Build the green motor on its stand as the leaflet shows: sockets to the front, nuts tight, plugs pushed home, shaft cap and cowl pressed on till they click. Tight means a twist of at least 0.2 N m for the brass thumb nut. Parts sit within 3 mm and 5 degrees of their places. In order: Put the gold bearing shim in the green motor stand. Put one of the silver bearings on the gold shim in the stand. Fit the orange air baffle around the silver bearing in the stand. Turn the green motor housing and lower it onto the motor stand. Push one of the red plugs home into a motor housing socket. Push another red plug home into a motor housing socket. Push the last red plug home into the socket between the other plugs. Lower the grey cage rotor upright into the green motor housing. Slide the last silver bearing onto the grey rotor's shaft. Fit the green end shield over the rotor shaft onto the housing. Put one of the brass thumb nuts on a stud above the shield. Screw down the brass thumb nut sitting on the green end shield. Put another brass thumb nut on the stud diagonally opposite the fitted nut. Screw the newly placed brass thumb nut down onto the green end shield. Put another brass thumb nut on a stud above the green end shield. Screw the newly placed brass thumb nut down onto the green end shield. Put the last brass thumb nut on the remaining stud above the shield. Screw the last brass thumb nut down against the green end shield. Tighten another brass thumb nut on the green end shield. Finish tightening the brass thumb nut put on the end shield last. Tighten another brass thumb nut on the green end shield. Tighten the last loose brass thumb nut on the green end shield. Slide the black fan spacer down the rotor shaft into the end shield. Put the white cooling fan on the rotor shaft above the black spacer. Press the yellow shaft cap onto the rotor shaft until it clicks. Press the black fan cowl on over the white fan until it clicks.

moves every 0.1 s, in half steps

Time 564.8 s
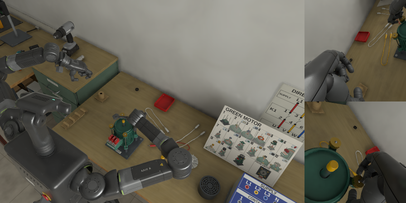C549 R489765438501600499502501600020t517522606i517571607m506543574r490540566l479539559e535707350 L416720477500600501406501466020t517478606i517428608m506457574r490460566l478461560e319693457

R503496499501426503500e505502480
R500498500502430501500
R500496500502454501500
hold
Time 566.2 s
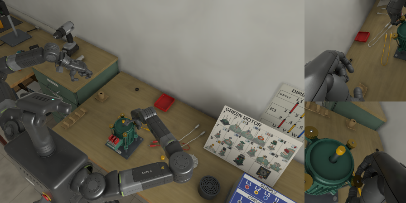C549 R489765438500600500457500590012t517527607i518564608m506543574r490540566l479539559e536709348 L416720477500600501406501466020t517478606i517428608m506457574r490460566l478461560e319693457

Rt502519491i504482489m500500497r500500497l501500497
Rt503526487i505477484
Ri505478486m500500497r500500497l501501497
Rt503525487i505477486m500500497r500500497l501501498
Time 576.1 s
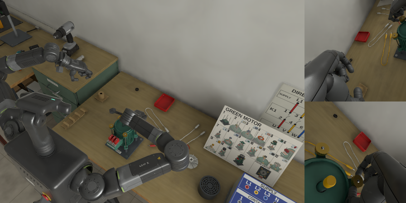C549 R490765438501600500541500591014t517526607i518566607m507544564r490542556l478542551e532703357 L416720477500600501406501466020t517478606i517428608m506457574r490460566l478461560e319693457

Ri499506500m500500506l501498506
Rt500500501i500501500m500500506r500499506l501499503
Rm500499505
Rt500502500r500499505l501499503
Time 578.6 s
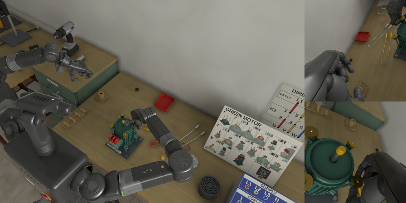C549 R489765438500600500457500590012t517527606i518565607m507543574r490540566l479539560e535707348 L416720477500600501406501466020t517478606i517428608m506457574r490460566l478461560e318693457

Ri501495500
Rt501507498i501494497m500500499l500500499
Rt502518493i503486491m500500497r500500497l500500497
Rt503526488i505479485l501500497
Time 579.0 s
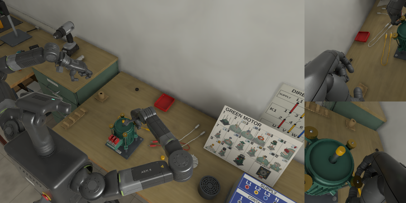C549 R489765438500600500457500590010t518528606i519562607m507543573r490540565l478539559e535707348 L416720477500600501406501466020t517478606i517428608m506457574r490460566l478461560e318693457

Rt503524488i504478485m500500497r500500497
Rt503522490i503479488m500500497r500500497l501501497
Rt503524488i505478487m500500497
Rt502524487i505477486m500500497r500500497
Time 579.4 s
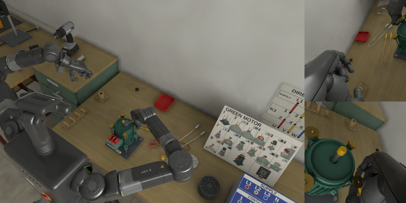C549 R489765438500600500457500590007t519530606i518562607m507544569r490540561l479540555e535707348 L416720477500600501406501466020t517478606i517428608m506457574r490460566l478461560e318693457

R503498499i505477485m500500497r500500497l500500498
R503498499500506500500m500500497l500500498
R503498499500522500500
R503498499500540500500m500500497r500501498l500501498
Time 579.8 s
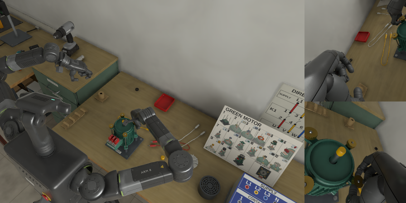C549 R489765438500600500463500593007t519531606i518562607m507544566r490540558l479540553e535706347 L416720477500600501406501466020t517478606i517428608m506457574r490460566l478461560e318693457

R504500500500548500500
R503498499500550500500m500501498
R503498497500548500500t501522487i504478486r499501499l500501499
R503500497500548500500t501523486i505477485m500501499
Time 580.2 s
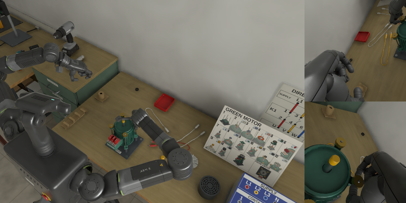C549 R489765438500600500496500600007t518531606i518562607m507544563r490541557l478541551e535704349 L415720477500600501406501466020t517478606i517428608m506457574r490460566l478461560e318693457

R503500497500550500500t501519489i504480488m500501499r500501499e491488525
R503500497500550500500r500502499
R503498497500548500500t501522487i505477486
R503500497500542500500t501523485i505476484
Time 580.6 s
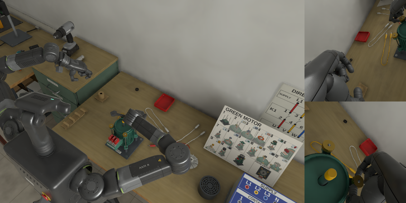C549 R489765438500600500531500595008t518531606i518562607m507545562r490543556l478542551e533702354 L415720477500600501406501466020t517478606i517428608m506457574r490460566l478461560e318692457

R503500497500526500500t501523486
Rt501522487i505477486
Rt502523486i505476484
hold
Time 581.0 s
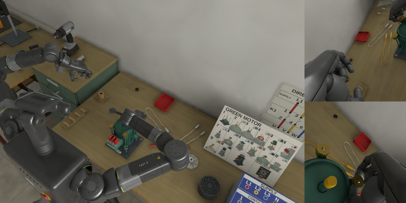C549 R489765438500600500542500591007t518531606i518562607m507545562r490543556l478542551e532702357 L415720477500600501406501466020t517478606i517428608m506457574r490460566l478461560e319692457

R501498498500500500500t502523485
hold
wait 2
Rt501518490i504481489
Rt500506497i501492497
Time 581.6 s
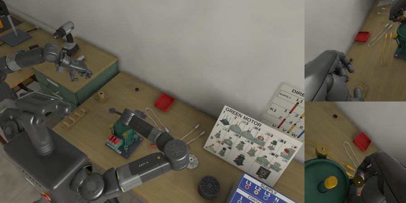C549 R489764438500600500542500591008t518531606i518563608m507545562r490543556l478542551e532702357 L416720477500600501406501466020t517478606i517428608m506457574r490460566l478461560e318692457

Rt500499500i500499500
Rt500498500i500501500
Rt500498500
Rt500498500i500501499
Rt499495500i499505499m500499502r500499501l500499501
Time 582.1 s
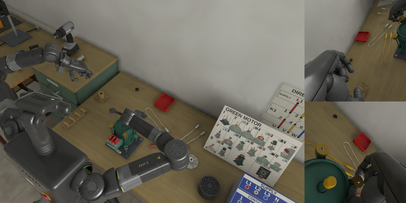C549 R489764438500600500542500591012t518528607i518565608m507545562r490543556l478542551e532702357 L416720477500600501406501466020t517478606i517428608m506457574r490460566l478461560e318692457

Rt499492499i499508499m500499506r500499502
Rt499492500i499506500r500498506l501498505
Ri500502500m500500506r500499504l501499504
Rt500497500m500500506r500499503l501499506
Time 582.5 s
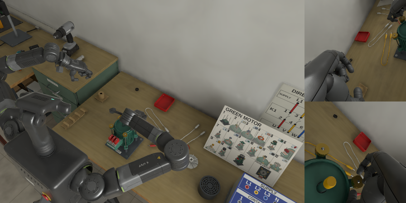C549 R489764438500600500542500591022t516520606i517572607m507544568r490541560l479540555e532702357 L416720477500600501406501466020t517478606i517428608m506457574r490460566l478461560e318692457

Rr500498503
Rt501499500m499499504r500498503l500499504
Rt502500500r500499503l500500502
Rt503501500m500500501l500500501
